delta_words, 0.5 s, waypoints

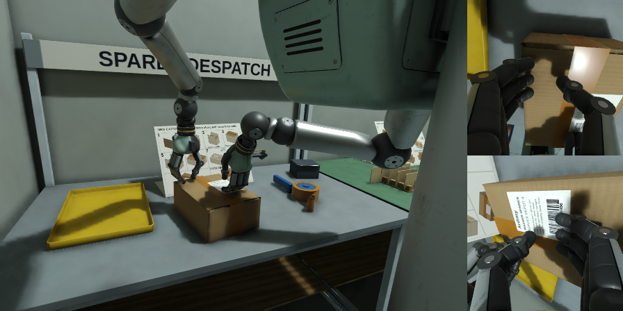R -8 288 776, -29 84 45, 46 54 -71, 25, tips 0 -21 145, 23 22 147, 0 22 147, -23 21 147. L -151 296 832, 0 100 1, 83 -1 56, 29, tips 0 24 145, 23 -22 146, 0 -22 147, -23 -22 147. Base. Camera 1247, 1 25 97, 100 -3 0

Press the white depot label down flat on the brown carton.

R right 55 up 75 away 43 tipaway 0 close 2t500500500i500498499m500498499r500498500 L left 37 up 75 near 47 tipaway 0 open 1t500500500i500501500m500500500r500500500 B500500500
